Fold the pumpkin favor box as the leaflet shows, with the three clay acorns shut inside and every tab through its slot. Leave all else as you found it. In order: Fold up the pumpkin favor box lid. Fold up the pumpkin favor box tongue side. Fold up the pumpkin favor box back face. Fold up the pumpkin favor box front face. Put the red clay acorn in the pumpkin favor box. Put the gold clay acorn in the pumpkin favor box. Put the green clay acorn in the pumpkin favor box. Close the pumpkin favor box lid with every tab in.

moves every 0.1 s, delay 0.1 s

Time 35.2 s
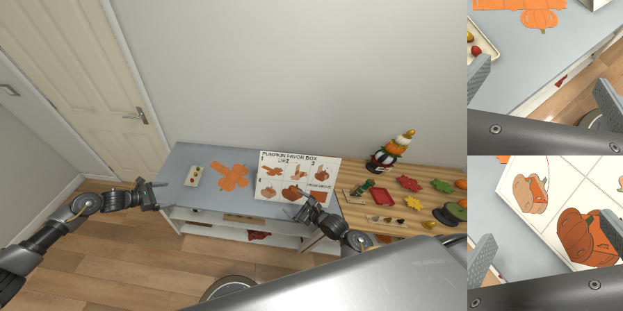C546 R570684341458551575565459564110e573648234 L425665341569555547554503416110e364611249

hold
R495498499502496495500 L498500500499498500500
R488495498506489487496 L495500501497494499500
R483493497509484482500 L492499502495490497500
R481492497510482480500 L489499502494487497497
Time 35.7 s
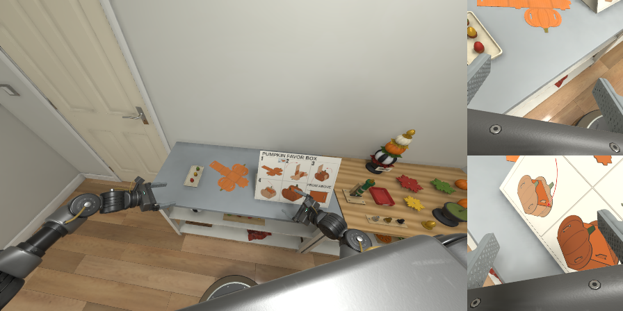C546 R566682341456552573548445568106e574648233 L423665341566556550561498421110e364611248

R479492497511480479500 L487499502493485497500
R478493497512479478496 L486499502493485497500
R477493497513478477500 L486499503493485496500
R477492497513477477500 L487500503492485496497
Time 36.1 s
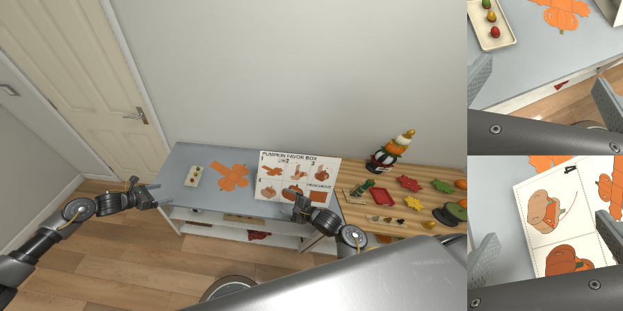C546 R557679340452555568505424565102e576647233 L418665342557559557576487437107e363612243

R476492497514476477500 L487500502492485497500
R475492496515475477495 L487499502493485497500
R474492496516473477500e505500507 L486500502493484497500
R474493496517472477500 L486499502492484497500
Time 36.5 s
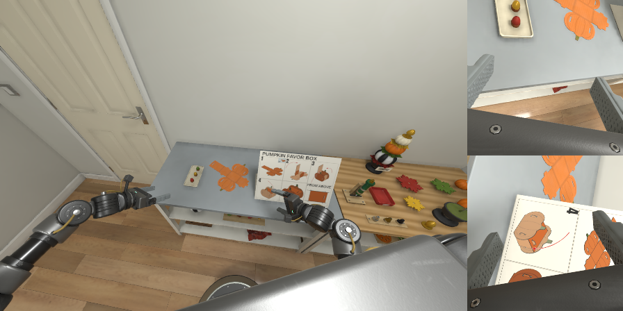C546 R547676338448558563462418544097e579647234 L413665343548562562586478455104e363613241

R473493497517472477500 L486500501492485497500
R472493496518471477495 L487500501493485497497
R472493496519470478500 L487500501493485497500
R472493495520469478500 L486500501492485496500
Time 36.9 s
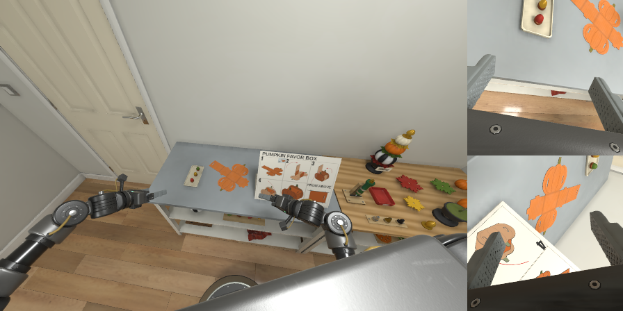C546 R535673337443561555426432498092e581647239 L407665344537567564593470479101e362613240

R472493496521469479500 L487500502493485496500
R471494496521468479495e501501519 L487500502493485497500
R471495495522467480500 L487500501492485497500
R471495495522467481497 L487499501492485497496
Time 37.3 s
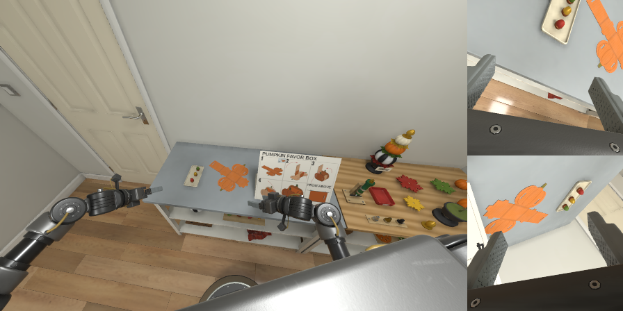C546 R522670334438564545426472439087e583647248 L400665344525574563593463507101e362612241

R470495496523466481500 L487499501493485497500
R471496496524466482497 L487499501493485497500
R470496495524465483500 L487500500492485497500
R470497495524465484497e504495531 L487500500492485497500
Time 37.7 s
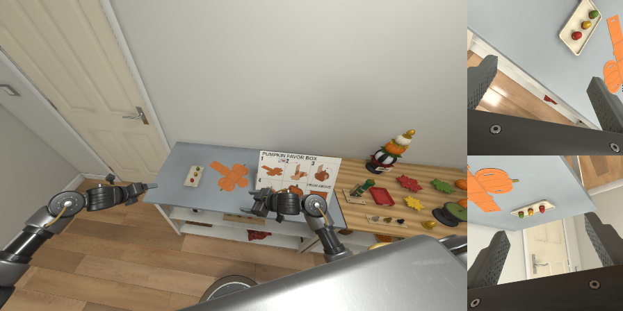C546 R509668333435567536465516408081e583646259 L394664345514579559587461532097e363611245

R470497496524465485500e504493532 L486500500492485496500
R471498495524464486500e497494530 L487500500492485496497
R471498495525464487500e491495528 L487500500493485497500
R470498495525464488495e488496527 L487500499492485497496
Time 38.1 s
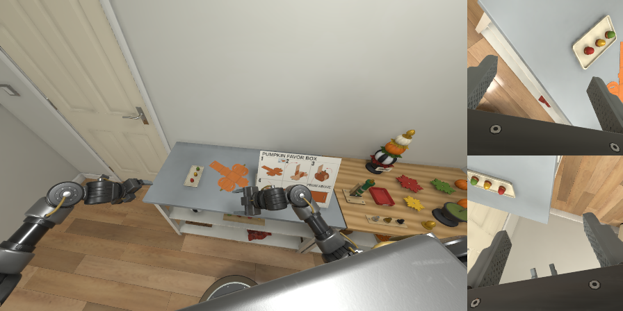C546 R496668331433570527521552417078e582644272 L389665344506585552574461554094e364610250

R471498495525464490500e487495526 L487499500492485497500
R472499495525464491497 L488500500492485497500
R472500495525464492500 L488500500492485497500
R472500496524465492500 L488499499492485497497
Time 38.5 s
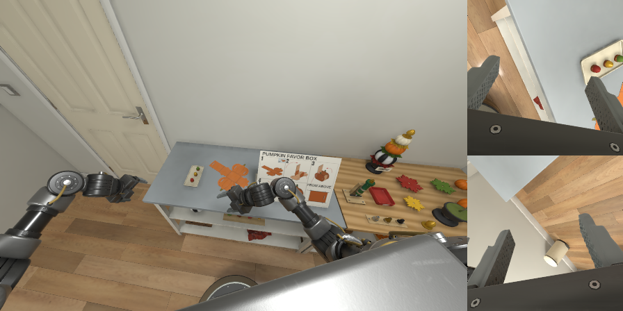C546 R485667329432571518559568457070e578642280 L384665344501590544560465571093e365609255

R472500496524465493500 L488500499492485497500e502489517
R473500495524466495495 L488501499492485497500e499485517
R474501495523466496500 L487502499493485497500e499483517
R474502496523466497500 L488502499493485497500e500483516
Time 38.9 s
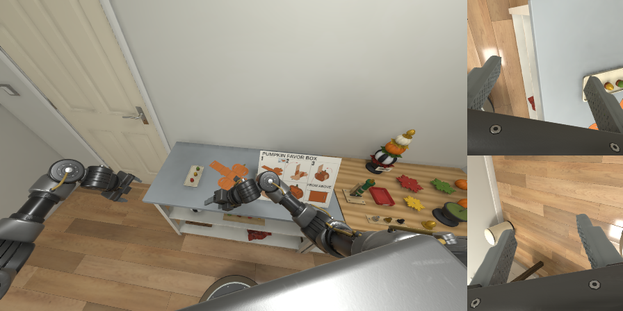C546 R472668327432573507572565525065e569637293 L378665344496595532538472588090e366602263

R474501496523467498500 L489503499492485496500e502484517
R476502496522468499495 L488505499492485496496e503484518
R477502496521469499500 L488506499492485497500e504485518
R477502496521469500500 L488506499492485497495e506485519
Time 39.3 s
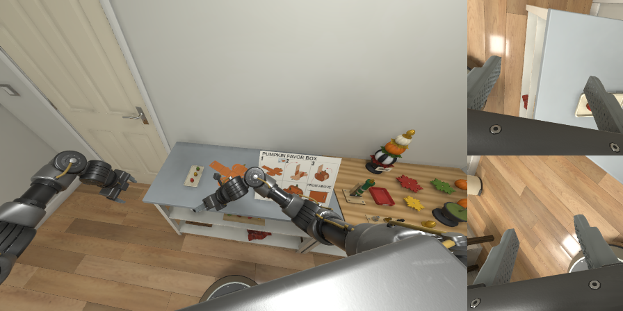C546 R462669325432574499553549569060e564634299 L373667344496598521518480596090e367597269

R478503497519471501500 L489507499492485497500e508485519
R478503497518472501497 L489508499493485497500e510486521
R480503496518473502500 L490508499493485497500
R481502496518474503500 L489508499493485497500
